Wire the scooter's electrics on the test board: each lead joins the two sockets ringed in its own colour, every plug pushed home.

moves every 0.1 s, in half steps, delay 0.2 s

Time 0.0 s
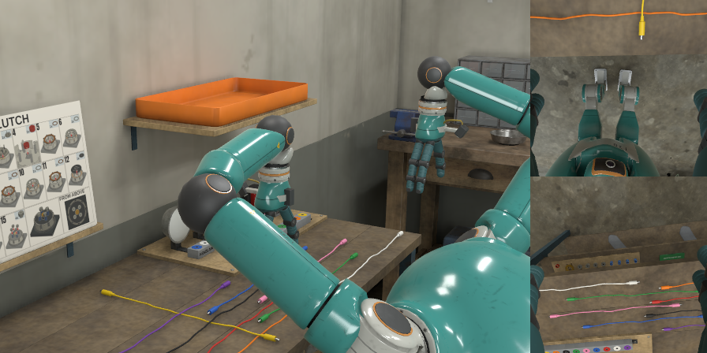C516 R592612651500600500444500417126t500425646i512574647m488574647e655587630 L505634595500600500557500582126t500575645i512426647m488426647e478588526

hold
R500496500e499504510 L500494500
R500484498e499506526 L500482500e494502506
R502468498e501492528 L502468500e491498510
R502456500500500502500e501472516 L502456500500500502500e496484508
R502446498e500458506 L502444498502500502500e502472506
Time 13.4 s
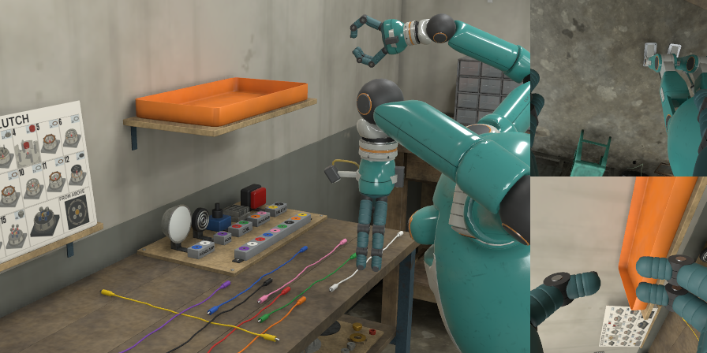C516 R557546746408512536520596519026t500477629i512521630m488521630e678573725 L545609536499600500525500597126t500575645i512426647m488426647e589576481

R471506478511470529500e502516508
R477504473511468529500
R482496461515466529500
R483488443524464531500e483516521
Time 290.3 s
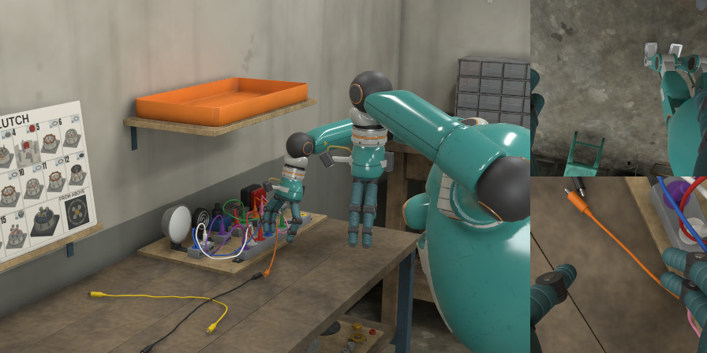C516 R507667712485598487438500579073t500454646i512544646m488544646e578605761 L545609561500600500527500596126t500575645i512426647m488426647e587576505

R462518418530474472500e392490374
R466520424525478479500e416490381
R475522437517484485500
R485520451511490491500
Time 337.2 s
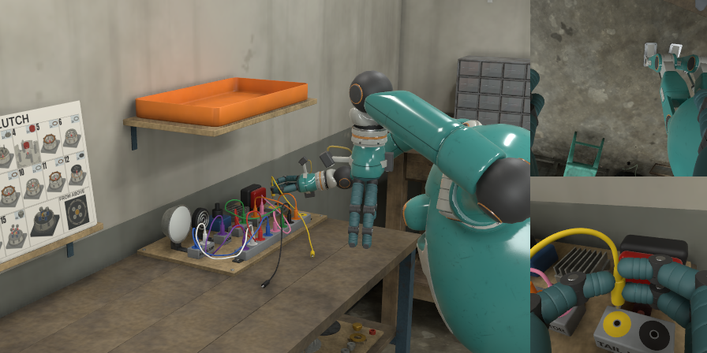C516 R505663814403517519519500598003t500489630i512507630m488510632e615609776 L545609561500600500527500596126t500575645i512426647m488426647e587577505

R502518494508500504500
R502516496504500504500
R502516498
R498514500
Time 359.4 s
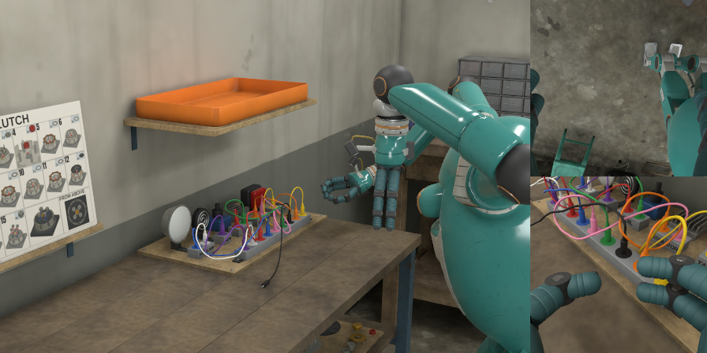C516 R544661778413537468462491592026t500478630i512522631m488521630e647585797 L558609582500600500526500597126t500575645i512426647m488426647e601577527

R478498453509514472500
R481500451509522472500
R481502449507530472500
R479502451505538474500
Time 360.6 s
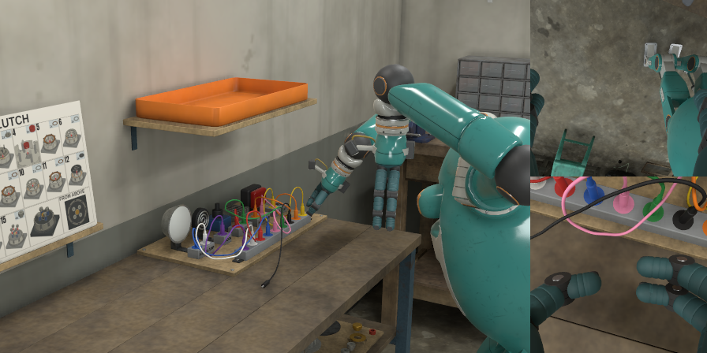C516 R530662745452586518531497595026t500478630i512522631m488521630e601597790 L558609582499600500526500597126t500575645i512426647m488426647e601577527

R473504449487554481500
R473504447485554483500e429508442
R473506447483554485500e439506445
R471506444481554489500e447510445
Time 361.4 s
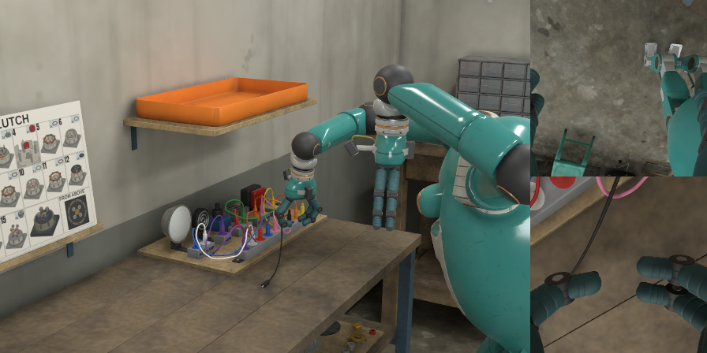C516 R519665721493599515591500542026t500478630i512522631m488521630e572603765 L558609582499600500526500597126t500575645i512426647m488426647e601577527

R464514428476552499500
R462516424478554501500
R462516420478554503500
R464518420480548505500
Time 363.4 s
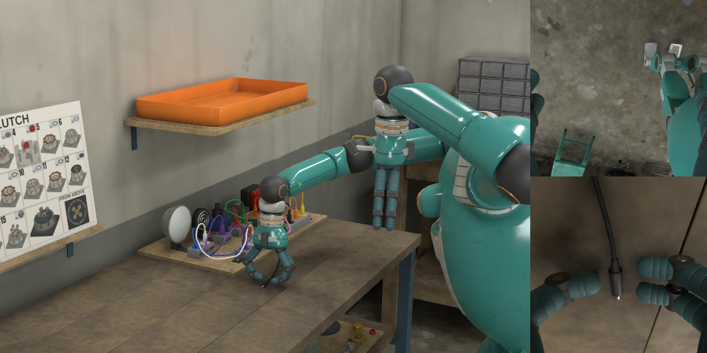C516 R501688681493598484592500460026t500478630i512522631m488521630e562622738 L558609582500600500526500597126t500575645i512426647m488426647e601577527

hold
R500506502
Ri500500502
Rt500504500i500497502m500496500
hold
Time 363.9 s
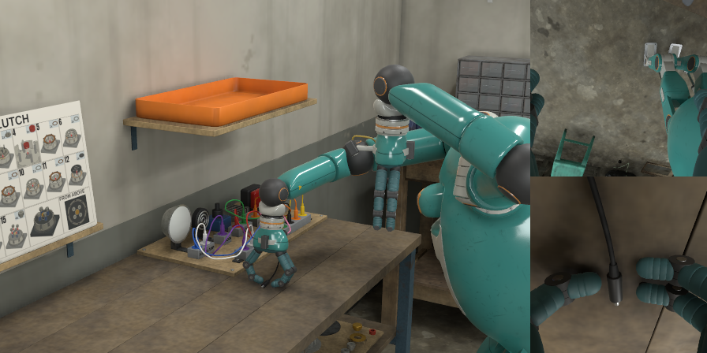C516 R502689680493598484592500460026t500478629i512521629m488521630e562622738 L558609582500600500526500597126t500575645i512426647m488426647e601577527

Rt500504500i500496501m500495500
Rt500503500i500496501m500495500
Rt500503500m500495500
Ri500497502m500495500
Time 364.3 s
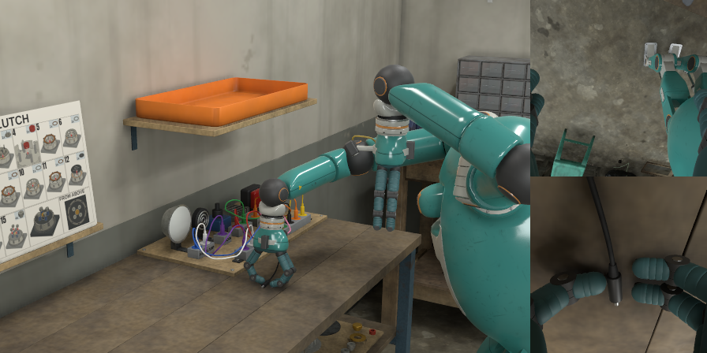C516 R502689680493598484592500460017t500482629i512517629m488516630e562622738 L558609582500600500526500597126t500575645i512426647m488426647e601577527

Rt500503500i500497502m500495500
Rt500503500m500495500
Rt500504500i500497501m500495500
Rt500499500i500496501m500501500
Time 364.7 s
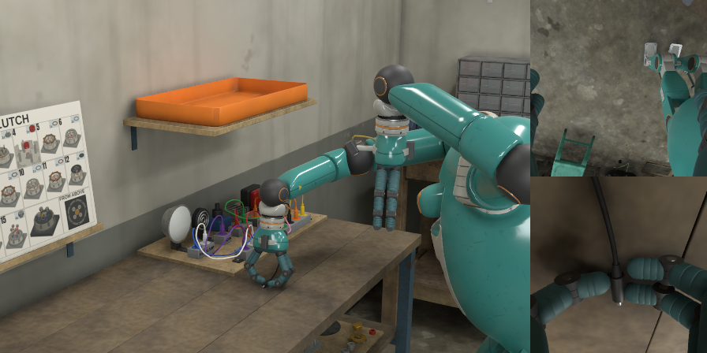C516 R502689680493598484592500460009t500486630i512514629m488511631e562622738 L558609582499600500526500597126t500575645i512426647m488426647e601577527

Rt500498500
Ri500497502
Ri500497501
Ri500497501
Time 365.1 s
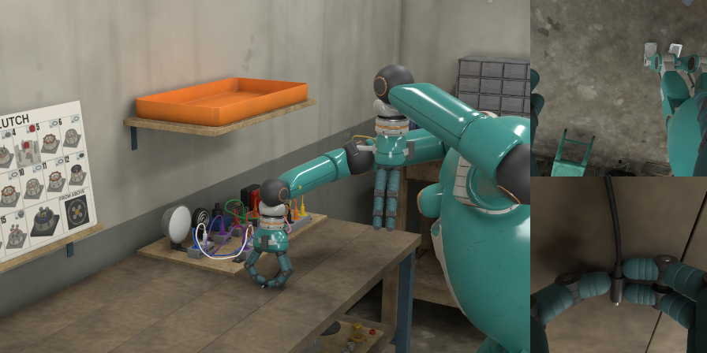C516 R502689680493598484592500460009t500485629i512510629m488511631e562622738 L558609582499600500526500597126t500575645i512426647m488426647e601577527

Ri500496501
Rt500501500i500501501
Rt500509496i500496499m500494497
Rt500516490i500491495m500487493
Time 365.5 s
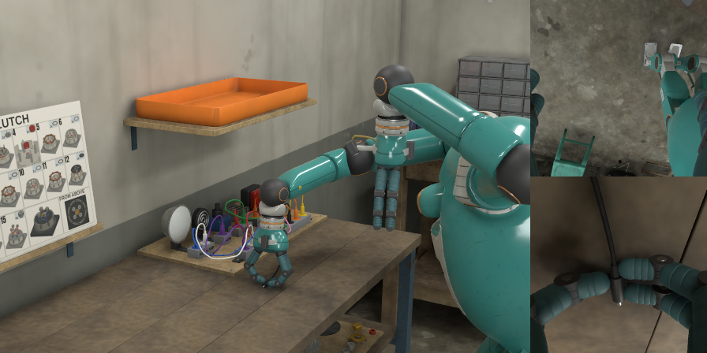C516 R502689680493598484592500460008t500484629i512508629m488512631e562622738 L558609582499600500526500597126t500575645i512426647m488426647e601577527

Rt500520486i500485491m500483490
R500498502t500519487m500483490
R500490502t500519486i500485491
R498482500t500518487i500485492
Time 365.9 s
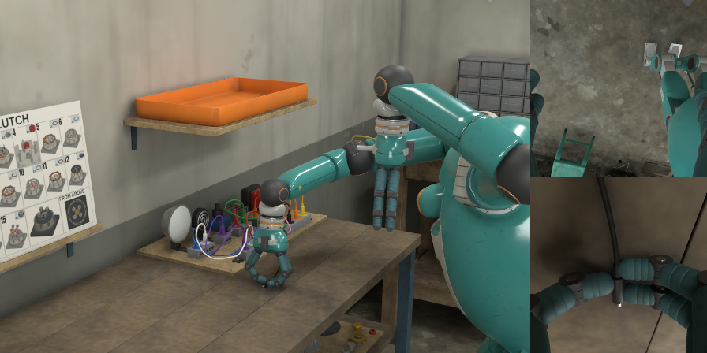C516 R502689681493598484592500460003t500488628i512507629m488510630e562622738 L558609582500600500526500597126t500575645i512426647m488426647e601577527

R500478500t500515490i500488494m500486492
R500476500m500487493
R500474500t500515490
R500482500
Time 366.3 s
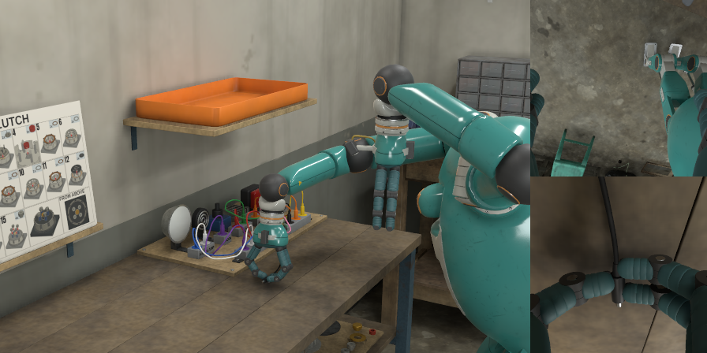C516 R502684681493598484592500460003t500488629i512507630m488510631e562620739 L558609582499600500526500597126t500575645i512426647m488426647e601577527

hold
hold
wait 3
R500502500
hold
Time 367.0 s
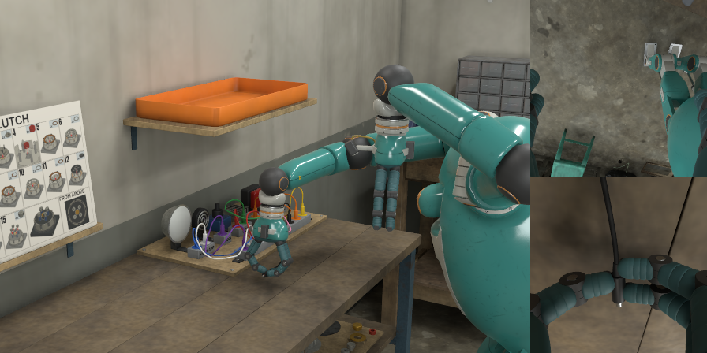C516 R502682681493598484592500460003t500488629i512507630m488510631e562619739 L558609582500600500526500597126t500575645i512426647m488426647e601577527

R500502500
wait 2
R500516500500502500500
R500530498
R500530498
R500522500
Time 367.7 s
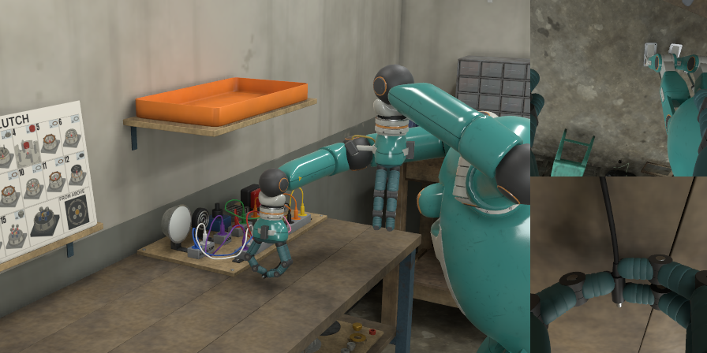C516 R502685681493598484591500459003t500488629i512507630m488510631e562621739 L558609582499600500526500597126t500575645i512426647m488426647e601577527

R500514500
R500508500
Rt500516490i500487493m500485492
Rt500518487i500486491m500484490
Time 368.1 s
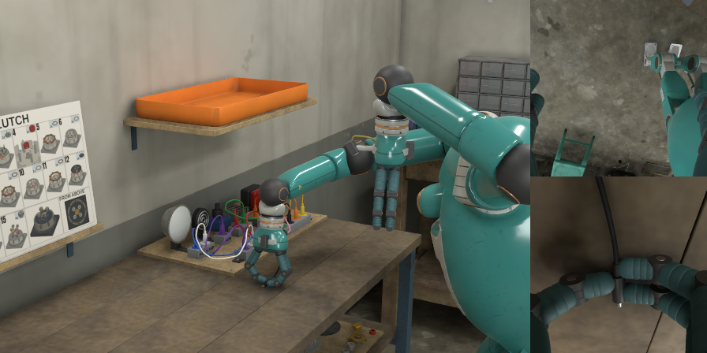C516 R501688680493598484591500459003t500488629i512507630m488510631e562622738 L558609582499600500526500597126t500575645i512426647m488426647e601577527

Rt500519486i500484490m500482489
Rt500520485i500483490m500482488
Ri500484490
Rt500514490i500491493m500488492
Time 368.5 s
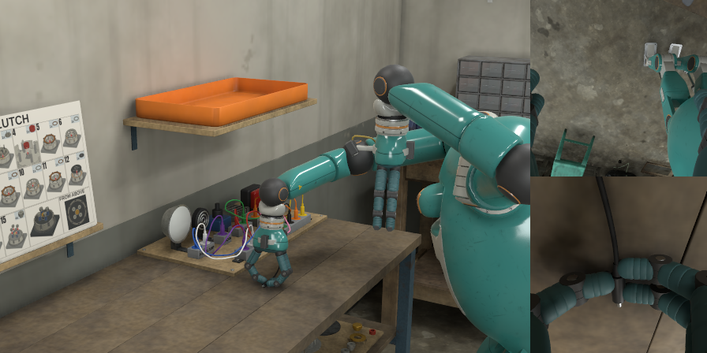C516 R501688680493598484591500459003t500488629i512507630m488510631e562622738 L558609582500600500526500597126t500575645i512426647m488426647e601577527

Rt500501497i500504498m500501497
Rt500490502i500513501m500510500
Rt500488503i500514502m500512501
Rt500488503i500513502m500511501
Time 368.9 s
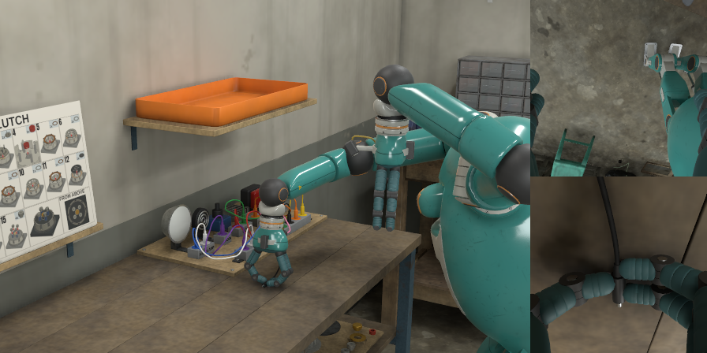C516 R501689680493598484591500459008t500486628i512511628m488513629e562622738 L558609582500600500526500597126t500575645i512426647m488426647e601577527

Rt500492501i500511502m500505500
Rt500494500i500508502m500501500
hold
Rm500499500
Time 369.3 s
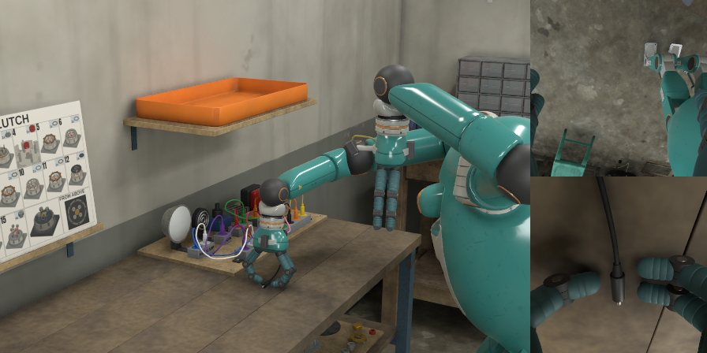C516 R501688680493598484591500459029t500476629i512522629m488522631e562622738 L558609582500600500526500597126t500575645i512426647m488426647e601577527

Rt500502500i500504503
R502504500t500505499i500502501m500499499
R502506500t500508498i500498500m500497499
Rt500509497i500495500m500494498
R500506500t500508497i500495500m500494498
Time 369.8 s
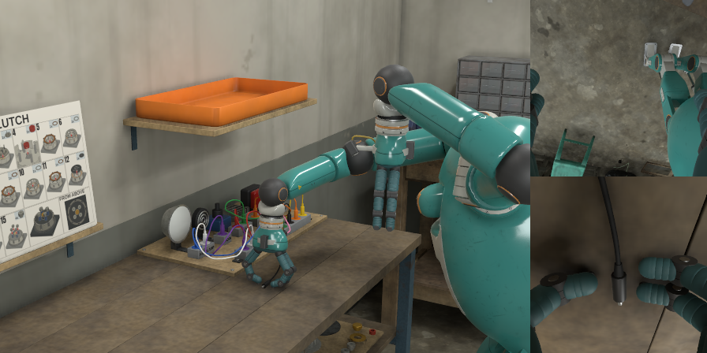C516 R501689680493598484591500459027t500477629i512523629m488521630e562622738 L558609582500600500526500597126t500575645i512426647m488426647e601577527

Rt500496502i500500503m500502501
hold
R500504502i500503504
Ri500504504
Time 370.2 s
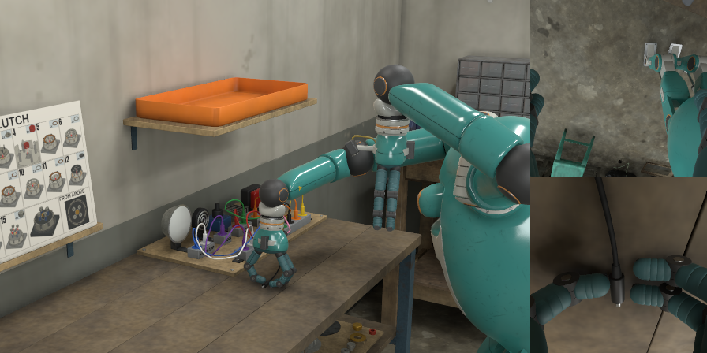C516 R501689680493598484591500459019t500482628i512519628m488518629e562622738 L558609582499600500526500597126t500575645i512426647m488426647e601577527

hold
R500502502i500505504m500501500
R500498502
R502498502i500506504
R504500502
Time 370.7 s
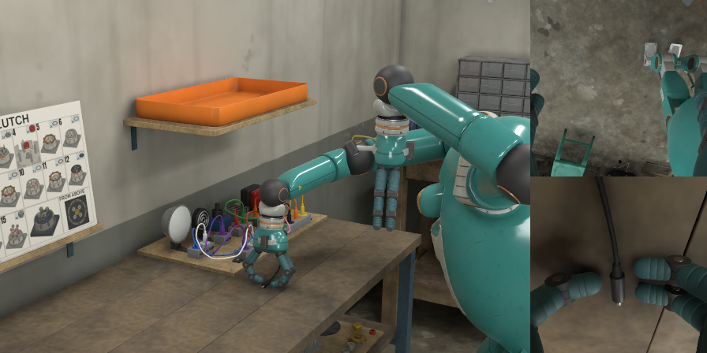C516 R501688680493598484591500459025t500478630i512520630m488521630e562622738 L558609582500600500526500597126t500575645i512426647m488426647e601577527

R502506502
R502512502
hold
hold
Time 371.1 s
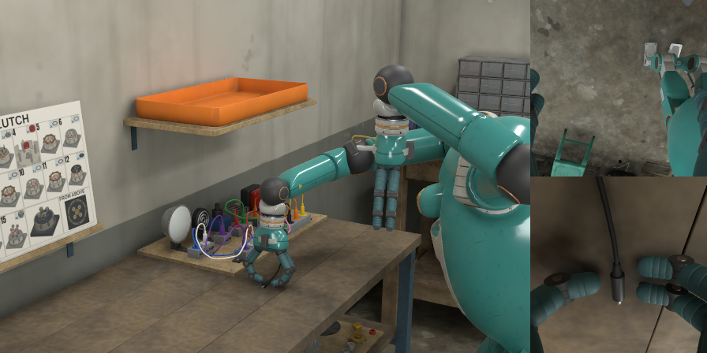C516 R502688681493598484591500459027t500478630i512522631m488521630e562622739 L558609582499600500526500597126t500575645i512426647m488426647e601577527

R500510502
Ri500504504
Rt500505500i500498503m500496500
Rt500506500i500496501m500495500
Ri500496501m500495500
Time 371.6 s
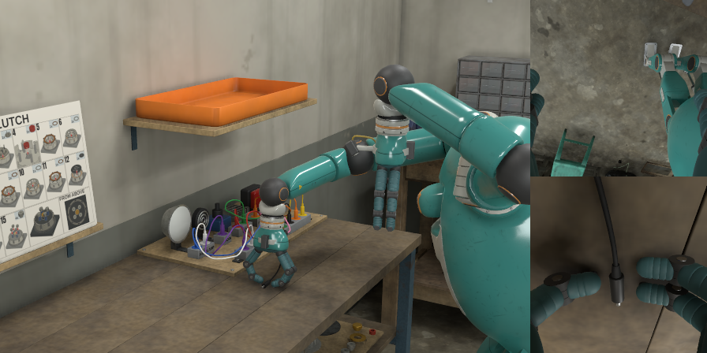C516 R502688681493598484591500459025t500478630i512521630m488521630e562622738 L558609582500600500526500597126t500575645i512426647m488426647e601577527

Rt500503500i500496501m500495500
Rt500502500i500496501m500495500
Rt500502500m500495500
Rt500503500i500497502m500495500
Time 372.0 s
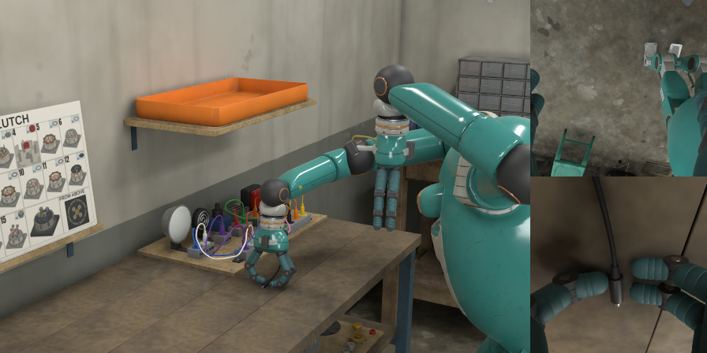C516 R502689681493598484591500459014t500484629i512516629m488514630e562622738 L558609582500600500526500597126t500575645i512426647m488426647e601577527

Rt500503500i500497502m500495500
Rt500501500i500497502m500495500
Rt500498500i500497502m500501500
Ri500497501
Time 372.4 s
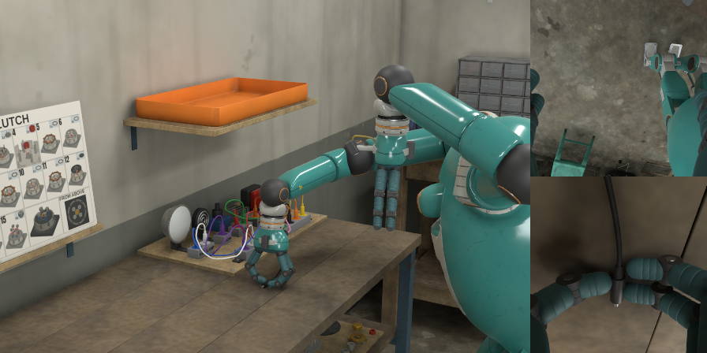C516 R502689681493598484591500459008t500486629i512513629m488510631e562622738 L558609582499600500526500597126t500575645i512426647m488426647e601577527

Ri500497501
Ri500497501
Ri500497502
Ri500497502
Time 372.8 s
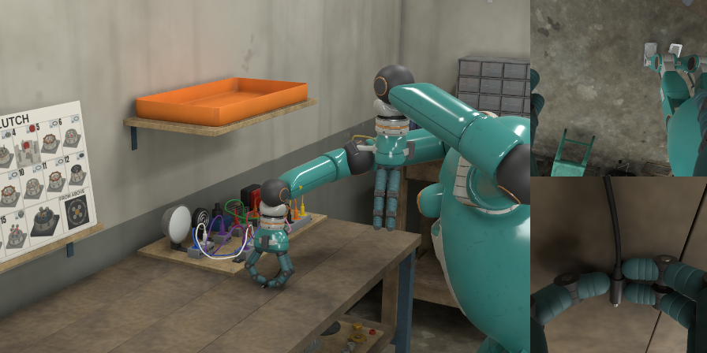C516 R502689680493598484591500459009t500485629i512510629m488511631e562622738 L558609582499600500526500597126t500575645i512426647m488426647e601577527

Ri500497502
Ri500497502
Rt500501500i500502501m500499499
Rt500509495i500496498m500493496
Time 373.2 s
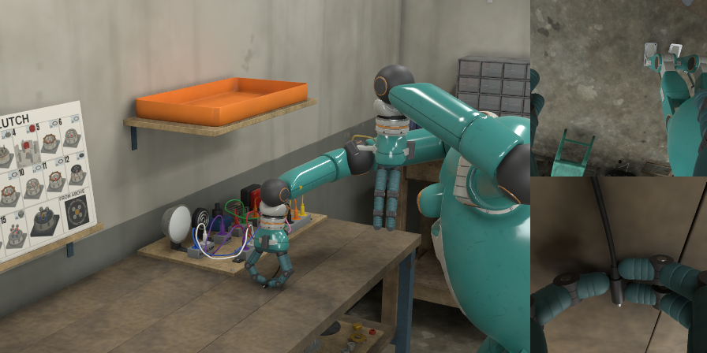C516 R502689680493598484591500459008t500484629i512507629m488511631e562622738 L558609582499600500526500597126t500575645i512426647m488426647e601577527

Rt500517490i500490494m500487492
Rt500520486i500485492m500483490
R498498504i500485492
R500490504t500519487
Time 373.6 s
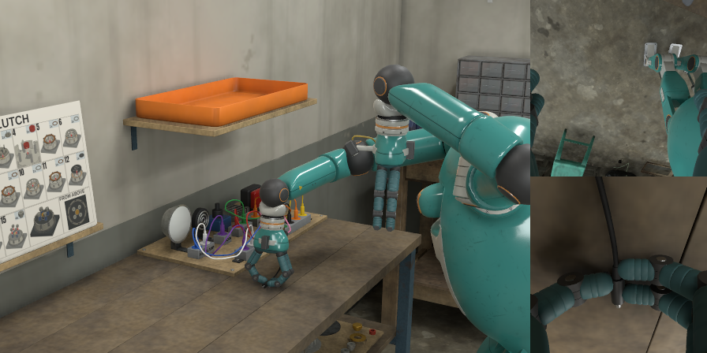C516 R502689681493598484591500459003t500488628i512507628m488510630e562622738 L558609582500600500526500597126t500575645i512426647m488426647e601577527

R500482502t500518488
R500478500t500515490i500488494m500486492
R500474498t500514491m500487493
R498474500
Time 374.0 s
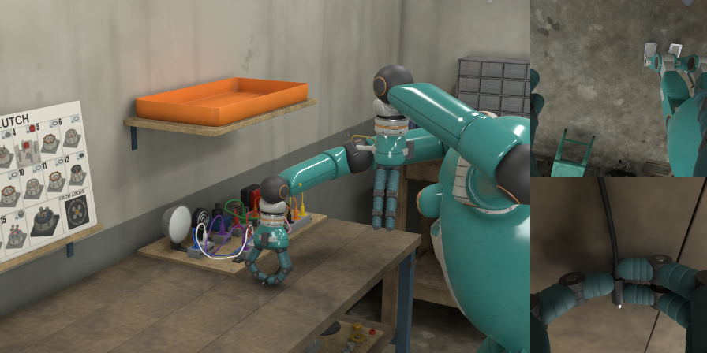C516 R502686681493598484591500459003t500488629i512507629m488510630e562621739 L558609582499600500526500597126t500575645i512426647m488426647e601577527

R498484500
R500494500
hold
hold
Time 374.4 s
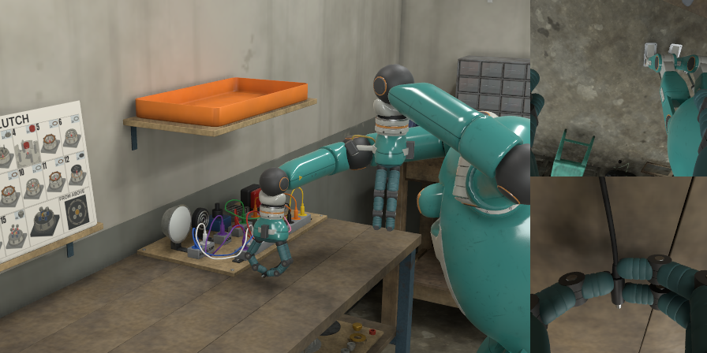C516 R502682681493598484591500459003t500488629i512507630m488509631e562619740 L558609582499600500526500597126t500575645i512426647m488426647e601577527

R501470516502496500500
R502440536504488498500
R501424560506476496500
R504424576510466495500
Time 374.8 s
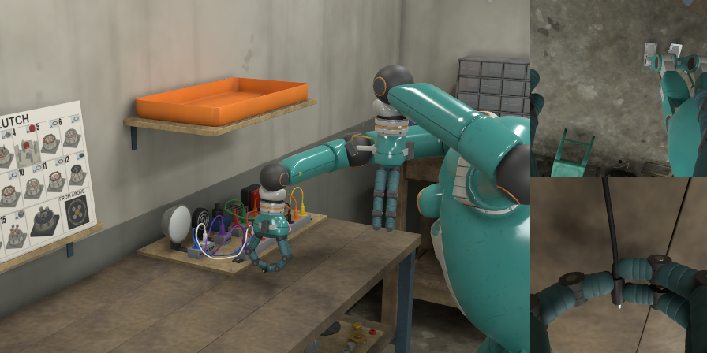C516 R502675685493599485593501463003t500488629i512507630m488509631e562615743 L558609582500600500526500597126t500575645i512426647m488426647e601577527

R505426590516458495500
R505436600520452495500
R506446606524448497500
R506454606526448499500
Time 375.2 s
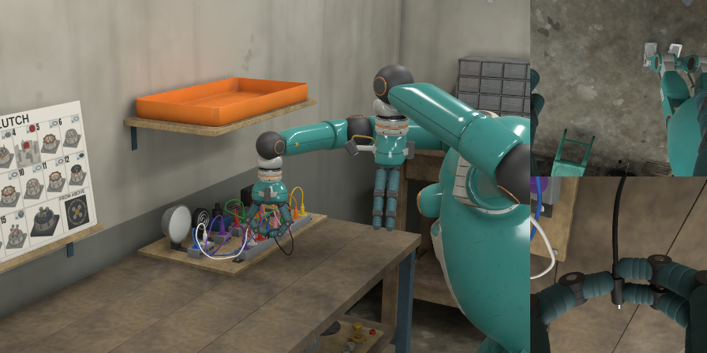C516 R503659704499600496600501493003t500488629i512507630m488509631e564604751 L558609582500600500526500597126t500575645i512426647m488426647e601577527

R508460609528448501500
R508464613530446506500
R508470611530446510500
R508476609529448512500
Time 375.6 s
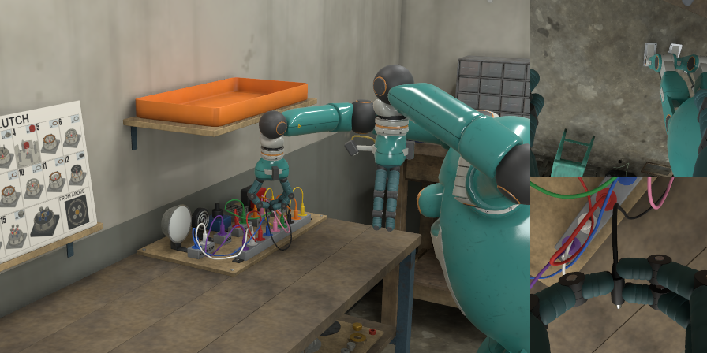C516 R504650729493598516594501533003t500488629i512507630m488509631e570596762 L558609582500600500526500597126t500575645i512426647m488426647e601577527

R510480607529448516500
R511486605527450519500
R511488603525450523500
R511492603523450525500
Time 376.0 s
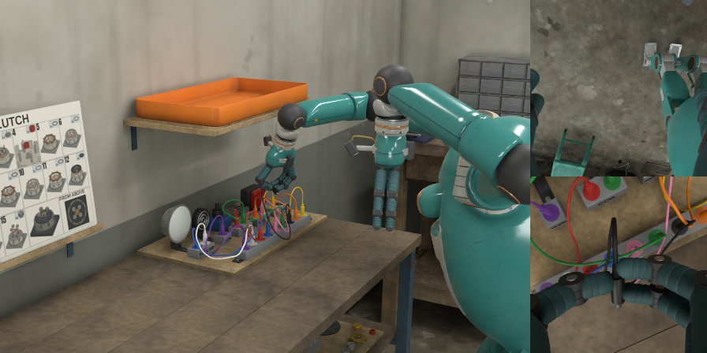C516 R505645753471591531574501567003t500488629i512507630m488509631e584592777 L558609582500600500526500597126t500575645i512426647m488426647e601577527

R511496601521452529500
R511500599518452531500t500515490m500486492
R511504595516454533500t500516490i500487493
R509508593514456535500
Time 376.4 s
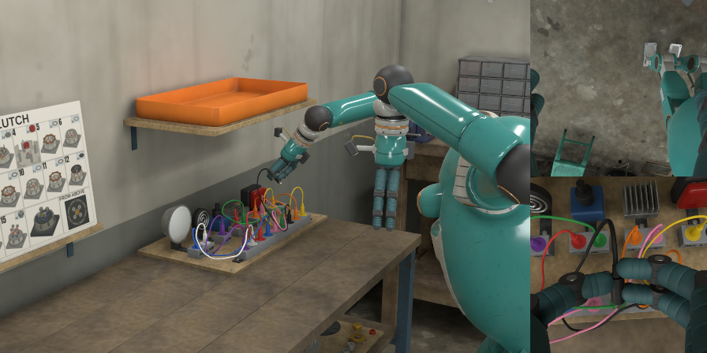C516 R507644776441576528544501590003t500488629i512507630m488509631e608592792 L558609582500600500526500597126t500575645i512426647m488426647e601577527

R509510589510458537500t500518487i500485491m500484490
R508512585506464536500t500516489i500487492m500485491
R506514572504472532500t500518487i500485491m500484490
R505514562502476530500t500515490i500488493m500486492
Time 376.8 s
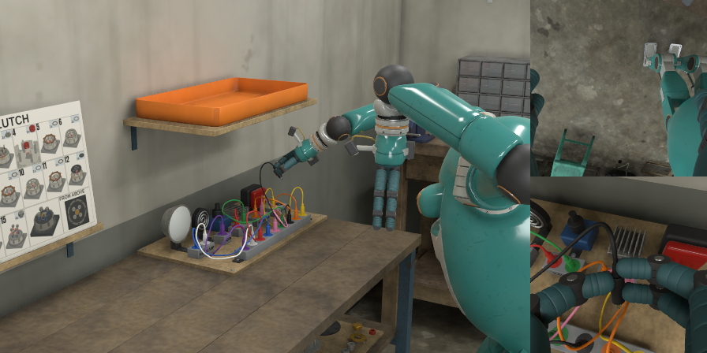C516 R508645796417554513515500599003t500488629i512507630m488509631e628592798 L558609582499600500526500597126t500575645i512426647m488426647e601577527

R505518554501480528500
R505522548499484524500t500516489i500487492m500485491
R506524544499488520500t500516490m500486492
R504528546499492520500
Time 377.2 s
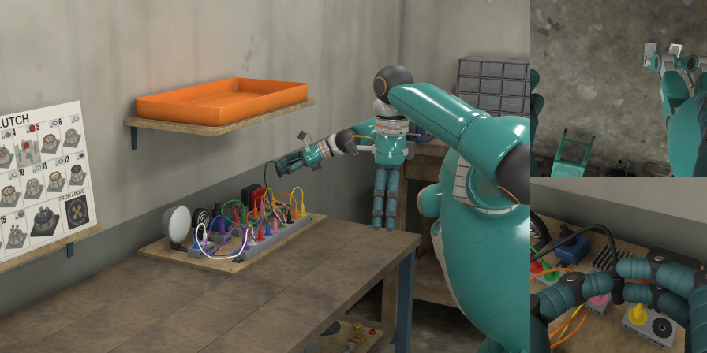C516 R509649808407536500500500600003t500488629i512507630m488509631e633601799 L558609582500600500526500597126t500575645i512426647m488426647e601577527

R503544550499494522500e490568497
R503558550499494522500e476564493
R498558534499496516500
R495546514500498508500
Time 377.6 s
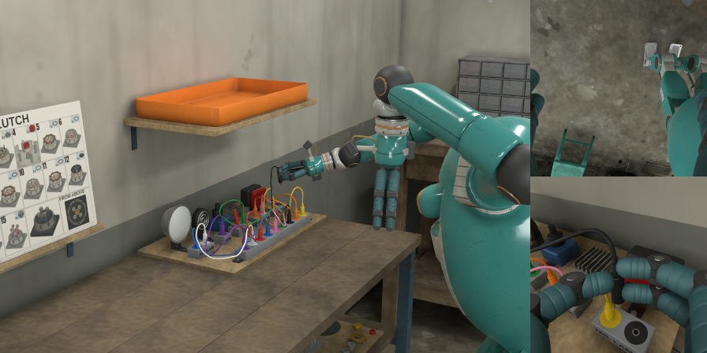C516 R510657819402521494494500600003t500488630i512507630m488509631e631615798 L558609582500600500526500597126t500575645i512426647m488426647e601577527

R496528504
hold
hold
hold
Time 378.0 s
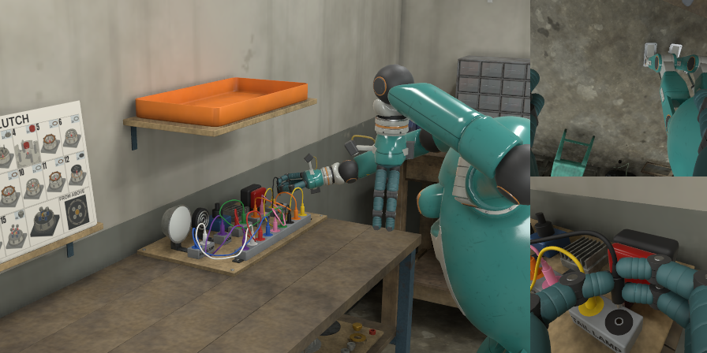C516 R509664821402517493493500600003t500488630i512507630m488509631e628621797 L558609582499600500526500597126t500575645i512426647m488426647e601577527

hold
hold
R500498502
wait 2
R500502500500500502500
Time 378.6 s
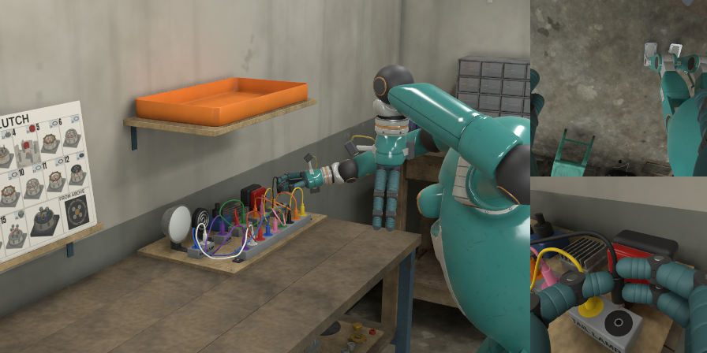C516 R509663821402517493493500600003t500488630i512507630m488509631e628620797 L558609582500600500526500597126t500575645i512426647m488426647e601577527

R500508498502500504500
R500516496502500506500
R502518496502500506500
R504520498500500504500
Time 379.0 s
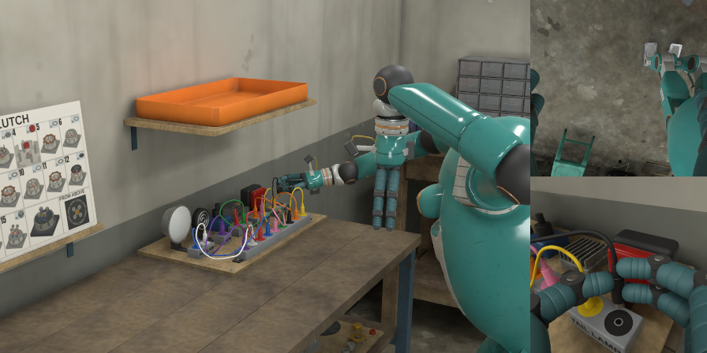C516 R509665821401514493493499600003t500488630i512507630m488509631e628623796 L558609582500600500526500597126t500575645i512426647m488426647e601577527

R502516500
R500516498
R498512498
R498510500
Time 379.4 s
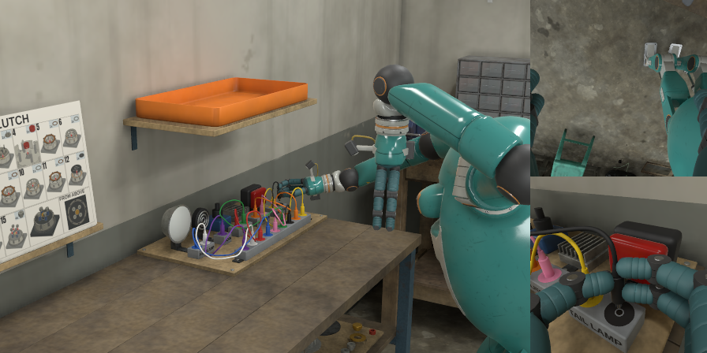C516 R510669820401513493493499600003t500488630i512507630m488509631e627627795 L558609582500600500526500597126t500575645i512426647m488426647e601577527

R498508500
R500508500
R504508500
R506510500
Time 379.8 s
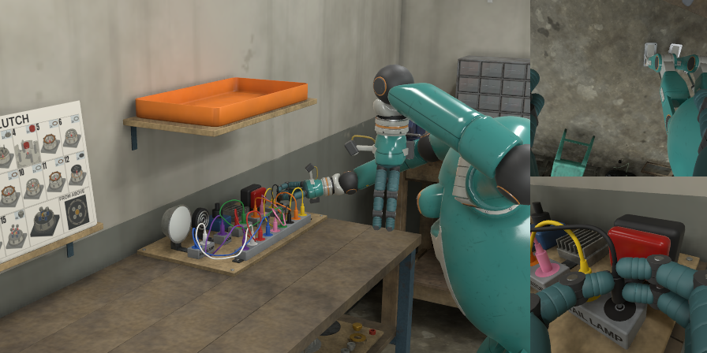C516 R509670821401513493493499600003t500488630i512507630m488510632e626628795 L558609582500600500526500597126t500575645i512426647m488426647e601577527

R506518500t500518487i500486491m500483489
R504528500t500520485i500484490m500482488
R504534500t500521483i500482488m500480486
R506538500
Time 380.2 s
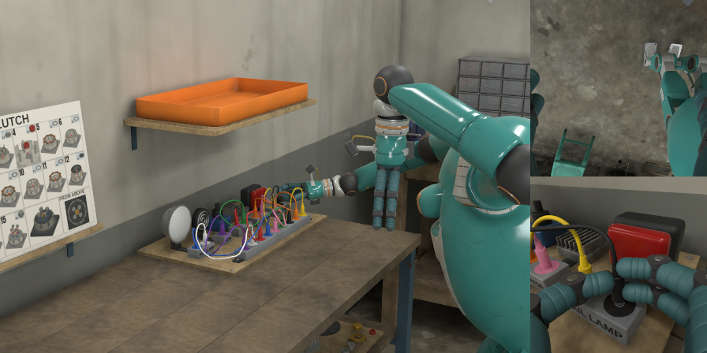C516 R510672821401511493493499600003t500488630i512507630m488510632e626629794 L558609582499600500526500597126t500575645i512426647m488426647e601577527

R504532500
R506534498500500496500m500480487
hold
hold
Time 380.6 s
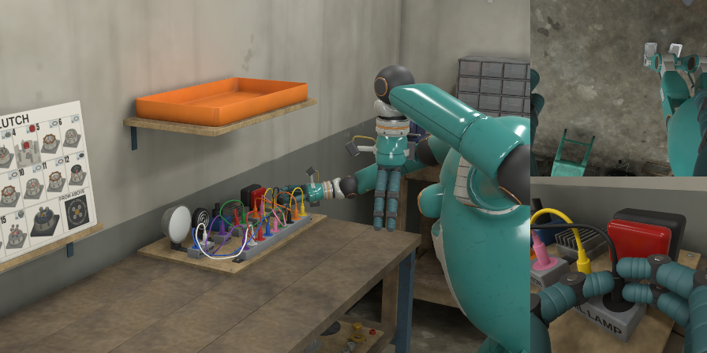C516 R510673821401510493493499600003t500488630i512507630m488510632e625631794 L558609582500600500526500597126t500575645i512426647m488426647e601577527

R504522500
R504514500
R502506500
R502500500
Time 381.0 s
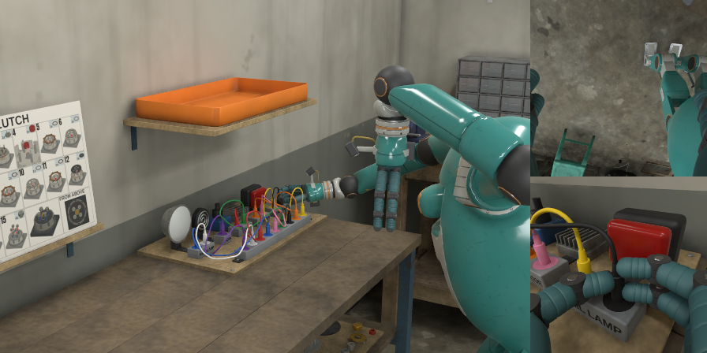C516 R510673821401511493493499600003t500488630i512507630m488510632e625630794 L558609582500600500526500597126t500575645i512426647m488426647e601577527

R502498500
hold
hold
R502500500t500519485i500485490m500483488
R502502500t500508492i500496495m500494493
